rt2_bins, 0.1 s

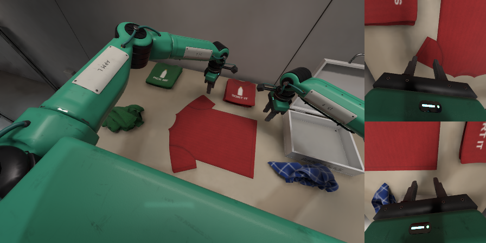R 655 -215 915, 0 0 -100, 99 17 0, 44. L 745 83 910, 0 0 -100, -99 16 0, 44. Base. Head 20 55. Camera 125 24 1459, 53 20 -82, 34 -94 0

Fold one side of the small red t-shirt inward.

0 132 131 117 129 129 120 163 133 134 118 128 127 137 163 128 128 128 128 128
